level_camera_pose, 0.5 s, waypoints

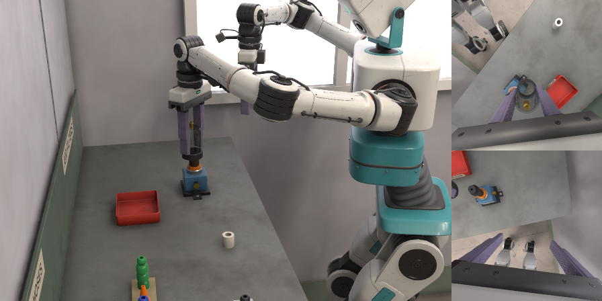R 65 549 1644, 0 100 0, 20 0 98, 128. L -94 589 1410, -1 100 0, -52 0 -86, 51. Camera 748, 0 39 92, 100 1 0
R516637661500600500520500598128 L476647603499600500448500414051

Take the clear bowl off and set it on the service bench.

L477668585500600500400500493041
